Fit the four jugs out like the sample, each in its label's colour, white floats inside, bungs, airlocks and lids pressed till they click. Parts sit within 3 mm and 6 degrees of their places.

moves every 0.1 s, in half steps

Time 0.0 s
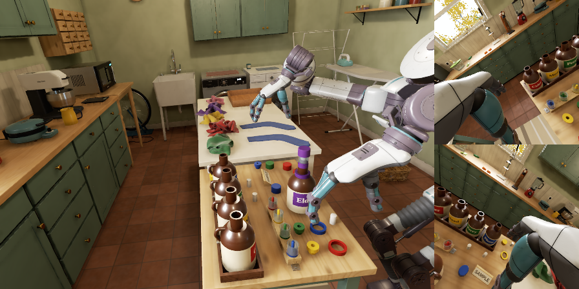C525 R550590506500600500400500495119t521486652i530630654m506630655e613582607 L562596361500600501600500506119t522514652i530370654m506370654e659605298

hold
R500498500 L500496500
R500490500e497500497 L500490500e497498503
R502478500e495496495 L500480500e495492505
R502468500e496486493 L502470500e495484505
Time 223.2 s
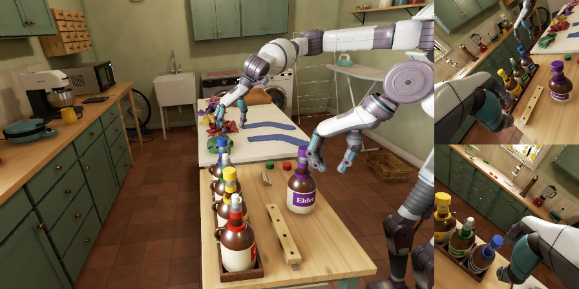C525 R509595503498600500402498480058t521519653i534597654m509598654e616528590 L567587393500600500589500455023t521464653i534421654m509420654e672576315

R574556563500504498500e556514567
R571562560500504498500e555518561
R571566558500506498500e556522555
R568572556500506498500e555524551
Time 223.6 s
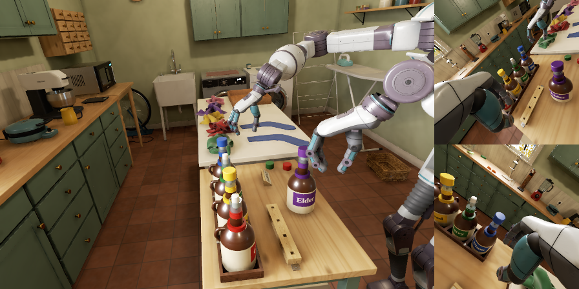C525 R524607515499600500401499484058t521519653i534597654m509598654e628532603 L567588393500600500589500455023t521464653i534421654m509420654e672576315

R564570557500506500500e554522547
R564578555500506498500
R561578552500506498500
R559578550500506500500
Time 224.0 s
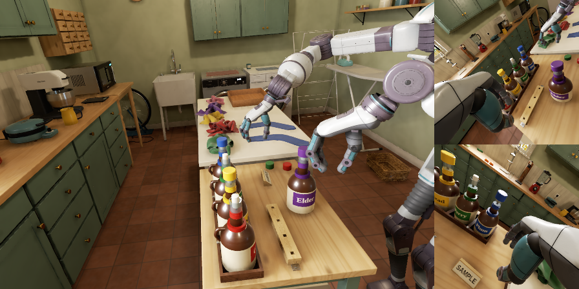C525 R537622526499600499401499488058t521519653i534597654m509598654e639537612 L567587393500600500589500455023t521464653i534421654m509420654e672576315

R559582550500506500500
R556586549e541522525
R552586546500504498500
R546588539500504498500
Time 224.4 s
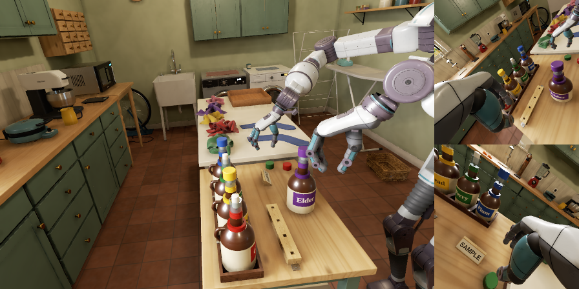C525 R548639536499600499400499491058t521519653i534597654m509598654e648542618 L567587393500600500589500455023t521464653i534421654m509420654e672576315

R540586532500504500500
R528572522500504500500
R515552513
R503528505
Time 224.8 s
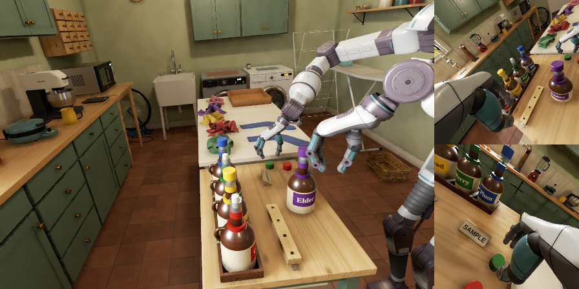C525 R554653540499600499400499494058t521519653i534597654m509598654e651548619 L567587393500600500589500455023t521464653i534421654m509420654e672576315

R502516501
R500508498
hold
hold
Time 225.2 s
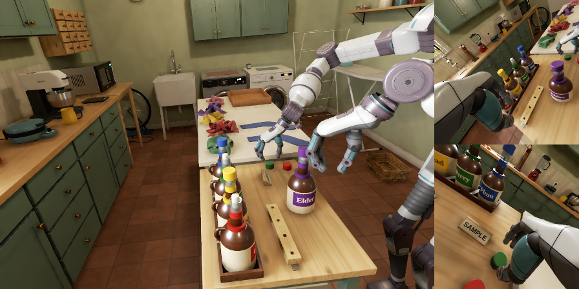C525 R554656540499600499400499494058t521519653i534597654m509598654e651549618 L567587393500600500589500455023t521464653i534421654m509420654e672576315

R500500502
hold
hold
hold
R500520500t500504500i500497500m500497500e492504494
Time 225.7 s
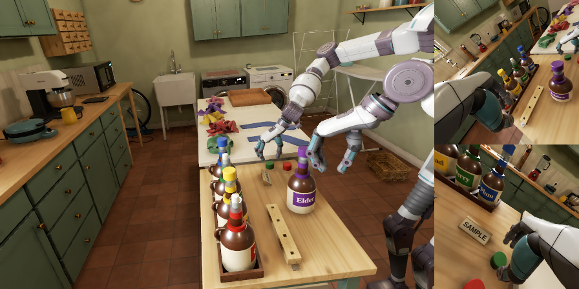C525 R554656541499600499400499494058t521519653i534597654m509598654e651549618 L567587393500600500589500455023t521464653i534421654m509420654e672576315

R500538498t500506500i500495500m500496500e487512489
R500548498
R500542500t500504500i500496500m501496500
R498530500t500503500i500496500m501496500
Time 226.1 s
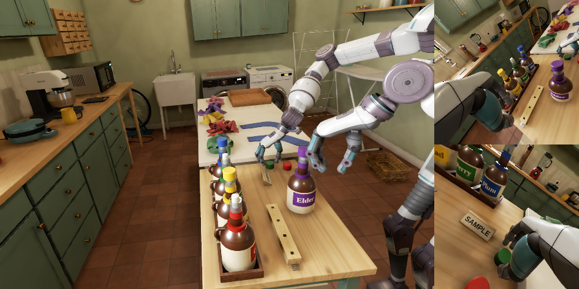C525 R554664540500600499400500494048t521524653i534592654m509593654e649552616 L567588393500600500589500455023t521464653i534421654m509420654e672577315

R500518500t500503500i500496500
Rt500503500i500496500m500496500
Rt500503500i500496500m500496500
Rt500503500i500496500
